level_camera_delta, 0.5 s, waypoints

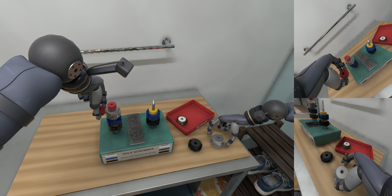R 308 531 434, -34 90 -28, -64 0 77, 65, tips 15 7 124, 24 86 126, 6 86 125, -10 39 65, -22 39 59. L -133 293 336, 0 100 0, 9 0 -100, 24, tips 14 -26 124, 23 -65 125, 6 -66 124, -10 -43 56, -22 -42 51. Base. Camera 576, 0 60 80, 100 0 0

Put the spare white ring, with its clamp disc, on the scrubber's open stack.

R499516500500500500501t500500500i500500500m500501500r500501501l500500500 L500500500500500500485t501487497i499507498m500506497r500500500l500500500 B500500500
